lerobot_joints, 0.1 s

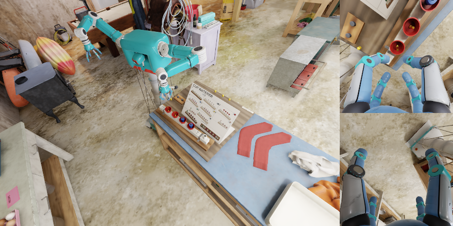R joints -5 127 23 118 131 -84 -54, 310 -374 1236, 1 1 -100, 1 100 1, 126, tips 0 -73 123, 72 0 123, 0 72 123, -72 0 123. L joints 38 98 -38 122 -82 84 101, 342 435 1076, 1 0 -100, 44 90 0, 38, tips 0 25 123, 26 0 123, 0 -26 123, -26 0 123. Torso joints 540. Base. Camera 922 964 1849, -46 -42 -78, -53 83 -14
{"right_j1.pos": -4.8, "right_j2.pos": 127.5, "right_j3.pos": 23.4, "right_j4.pos": 118.5, "right_j5.pos": 130.6, "right_j6.pos": -84.3, "right_j7.pos": -54.3, "right_grip.pos": 100, "right_thumb_x.pos": 0.0, "right_thumb_y.pos": -72.6, "right_thumb_z.pos": 123.2, "right_index_x.pos": 72.4, "right_index_y.pos": 0.0, "right_index_z.pos": 123.3, "right_middle_x.pos": 0.0, "right_middle_y.pos": 72.4, "right_middle_z.pos": 123.3, "right_ring_x.pos": -72.5, "right_ring_y.pos": 0.0, "right_ring_z.pos": 123.2, "left_j1.pos": 38.5, "left_j2.pos": 98.3, "left_j3.pos": -37.9, "left_j4.pos": 121.8, "left_j5.pos": -82.3, "left_j6.pos": 83.5, "left_j7.pos": 101.0, "left_grip.pos": 30, "left_thumb_x.pos": 0.0, "left_thumb_y.pos": 25.3, "left_thumb_z.pos": 122.8, "left_index_x.pos": 25.6, "left_index_y.pos": 0.0, "left_index_z.pos": 123.2, "left_middle_x.pos": 0.0, "left_middle_y.pos": -25.8, "left_middle_z.pos": 122.8, "left_ring_x.pos": -25.6, "left_ring_y.pos": 0.0, "left_ring_z.pos": 122.9, "t1.pos": 540.3, "forward.pos": 0.0, "left.pos": 0.0, "turn_left.pos": 0.0}

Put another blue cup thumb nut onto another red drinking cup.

{"right_j1.pos": -4.8, "right_j2.pos": 127.5, "right_j3.pos": 23.5, "right_j4.pos": 118.4, "right_j5.pos": 130.6, "right_j6.pos": -84.3, "right_j7.pos": -54.3, "right_grip.pos": 100, "right_thumb_x.pos": 0.0, "right_thumb_y.pos": -72.5, "right_thumb_z.pos": 123.2, "right_index_x.pos": 72.3, "right_index_y.pos": 0.0, "right_index_z.pos": 123.3, "right_middle_x.pos": 0.0, "right_middle_y.pos": 72.3, "right_middle_z.pos": 123.3, "right_ring_x.pos": -72.3, "right_ring_y.pos": 0.0, "right_ring_z.pos": 123.3, "left_j1.pos": 37.2, "left_j2.pos": 93.6, "left_j3.pos": -40.5, "left_j4.pos": 125.0, "left_j5.pos": -87.8, "left_j6.pos": 82.2, "left_j7.pos": 130.1, "left_grip.pos": 30, "left_thumb_x.pos": 0.0, "left_thumb_y.pos": 25.3, "left_thumb_z.pos": 122.9, "left_index_x.pos": 25.4, "left_index_y.pos": 0.0, "left_index_z.pos": 123.2, "left_middle_x.pos": 0.0, "left_middle_y.pos": -25.2, "left_middle_z.pos": 122.9, "left_ring_x.pos": -25.6, "left_ring_y.pos": 0.0, "left_ring_z.pos": 123.0, "t1.pos": 540.3, "forward.pos": 0.2, "left.pos": 0.0, "turn_left.pos": 0.0}
